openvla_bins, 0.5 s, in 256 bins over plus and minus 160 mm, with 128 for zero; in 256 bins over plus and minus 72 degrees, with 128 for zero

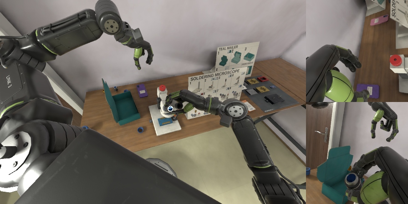R 74 24 443, -71 42 56, -54 -84 -5, 26, tips 16 23 124, 23 64 125, 6 64 125, -10 43 56, -22 42 51. L -44 -183 493, 1 59 81, -68 59 -43, 46, tips 16 -16 124, 23 -77 125, 6 -77 126, -10 -40 66, -22 -39 59. Base. Head 26 53. Camera 663, 0 -60 -80

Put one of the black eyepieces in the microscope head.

127 129 136 128 128 128 30 128 128 128 128 128 128 128 128 128 128 128 128 128 128 128 128 128 128 128 128 128 122 128 128 128 128 128 128 128 128 128 128 128 128 128 128 128 128 128 128 128 128
